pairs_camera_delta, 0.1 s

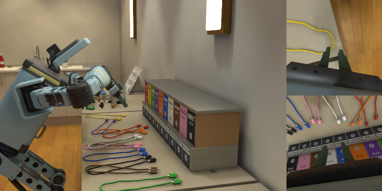R -101 47 1558, 57 78 28, -21 -18 96, 38. L -444 95 2175, 1 98 19, -95 -5 32, 24. Base. Camera 557, -1 -98 -19

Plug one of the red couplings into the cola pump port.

R: position x=+0 y=+0 z=+0 | L: position x=+0 y=-11 z=-2 rotation rx=+0.0 ry=+0.0 rz=+0.1 | base forward=+0 left=+0 turn_left=+0.0
